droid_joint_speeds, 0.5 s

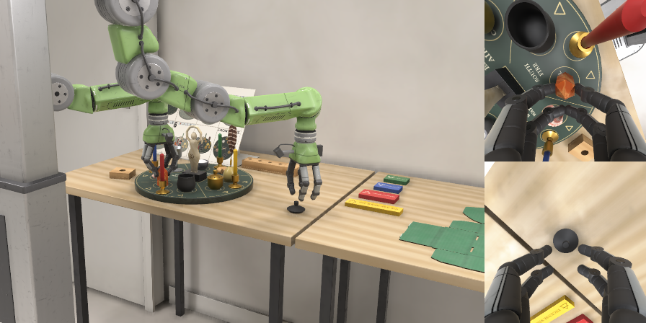R joints 30 11 42 38 144 111 64, 513 -443 55, 0 0 -100, 63 77 0, 39, tips 18 -27 146, 18 28 146, -18 28 146, -18 -28 146. L joints -27 -18 68 45 38 -115 35, 444 11 63, 0 0 -100, -87 50 0, 22, tips 19 18 146, 18 -20 146, -18 -5 142, -18 6 142. Torso joints 786. Base. Camera -887 -1063 563, 83 49 -27, 51 -86 1

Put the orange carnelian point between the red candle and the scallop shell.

[-0.01, 0.05, -0.13, -0.02, 0.07, -0.15, 0.08, 0.93, 0.000, 0.026, -0.004, 0.000, -0.031, -0.006, 0.000, -0.028, -0.006, 0.000, 0.029, -0.006, 0.00, -0.01, 0.02, 0.00, 0.01, -0.02, 0.01, 0.77, 0.000, 0.031, 0.009, 0.000, -0.042, 0.013, 0.000, -0.021, 0.008, 0.000, 0.023, 0.008, 0.000, 0.000, 0.000, 0.000]
